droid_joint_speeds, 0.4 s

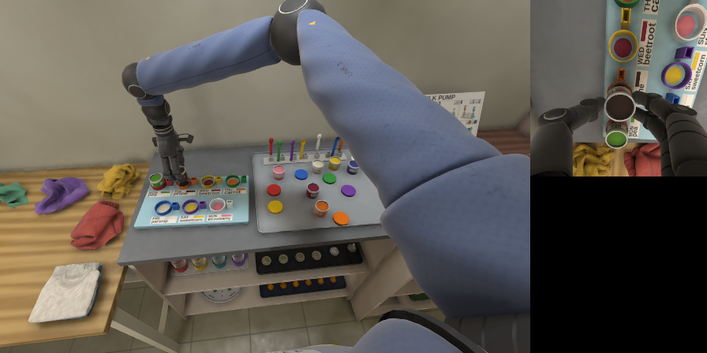R joints 100 3 -113 77 -70 14 -3, 830 131 97, 0 0 -100, -98 20 0, 41, tips 0 -32 177, 15 31 178, -15 32 178. Torso joints 764. Base. Head -15 46. Camera 137 -23 720, 67 -18 -72, -26 -97 0

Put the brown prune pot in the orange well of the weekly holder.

[0.00, 0.00, 0.00, 0.00, 0.00, 0.00, 0.00, 0.83, 0.000, 0.000, 0.000, 0.000, 0.000, 0.000, 0.000, 0.000, 0.000, 0.000, 0.000, 0.000, 0.000, 0.00, 0.00]
